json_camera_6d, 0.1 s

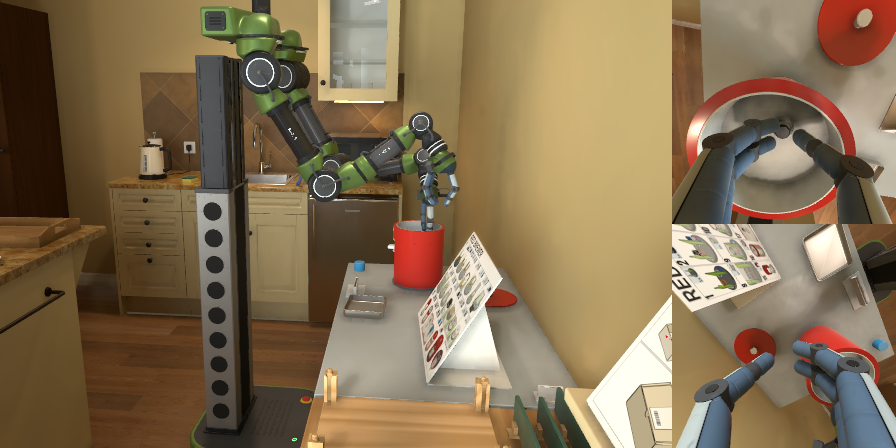R 320 -72 1726, 0 97 23, -84 -12 53, 20, tips 0 -19 146, 12 18 147, -12 18 147. L 316 14 1928, 1 97 25, -1 25 -97, 15, tips 0 18 145, 12 -13 146, -12 -16 146. Base. Camera 656, 1 -97 -23
{"right": {"position": [0.320, -0.072, 1.726], "rotation": [-0.545, 0.195, -0.815, -0.838, -0.123, 0.531], "gripper": 0.020, "thumb": [0.000, -0.019, 0.146], "index": [0.012, 0.018, 0.147], "middle": [-0.012, 0.018, 0.147]}, "left": {"position": [0.316, 0.014, 1.928], "rotation": [1.000, -0.004, -0.013, -0.012, 0.247, -0.969], "gripper": 0.015, "thumb": [0.000, 0.018, 0.145], "index": [0.012, -0.013, 0.146], "middle": [-0.012, -0.016, 0.146]}, "base": [0.000, 0.000, 0.000]}

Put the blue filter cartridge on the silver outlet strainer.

{"right": {"position": [0.319, -0.072, 1.726], "rotation": [-0.545, 0.195, -0.816, -0.838, -0.123, 0.531], "gripper": 0.019, "thumb": [0.000, -0.019, 0.145], "index": [0.012, 0.018, 0.147], "middle": [-0.012, 0.018, 0.147]}, "left": {"position": [0.310, -0.031, 1.922], "rotation": [1.000, -0.005, -0.013, -0.012, 0.246, -0.969], "gripper": 0.020, "thumb": [0.000, 0.019, 0.145], "index": [0.012, -0.017, 0.146], "middle": [-0.012, -0.018, 0.146]}, "base": [0.000, 0.000, 0.000]}
